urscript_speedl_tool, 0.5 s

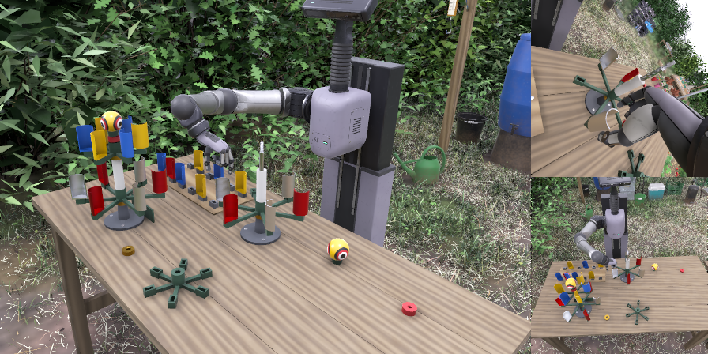R -124 499 1165, 0 100 0, 95 0 -30, 35, tips 13 6 104, 13 72 106, 5 37 62, -8 34 55. Base. Camera 686, 1 41 91, 100 -2 0

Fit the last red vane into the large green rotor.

speedl(in_tool([0.160, -0.194, 0.015, 0.00, 0.01, 0.41]), a=5)
rq_move(143)
set_thumb([0.000, 0.000, 0.000])
set_index([0.000, 0.000, 0.000])
set_middle([0.000, 0.000, 0.000])
set_ring([0.000, 0.000, 0.000])
set_base([0.000, 0.000, 0.000])
